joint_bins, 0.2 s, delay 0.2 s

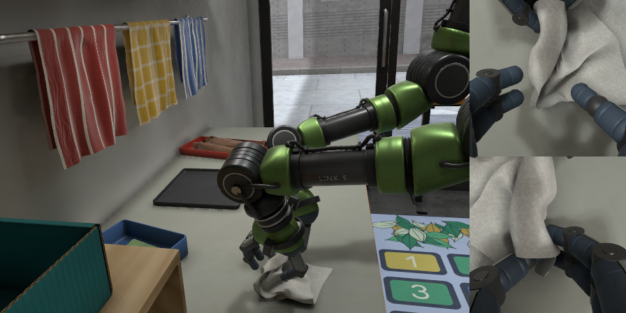R joints -17 13 63 30 -91 16, 512 -1 30, 33 34 -88, 94 -24 25, 0, tips 0 -6 146, 12 5 148, -12 4 147. L joints -8 13 70 13 -107 -16, 513 83 62, 20 -42 -89, -92 25 -32, 42, tips 0 30 145, 12 -30 147, -12 -29 146. Torso joints 761. Base. Camera 397 729 515, 24 -91 -33, -97 -24 -6

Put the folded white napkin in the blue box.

128 128 128 128 128 128 0 128 128 128 128 128 128 128 128 128 128 129 127 127 128 128 85 128 128 128 128 128 128 128 128 128 128 128 128 128
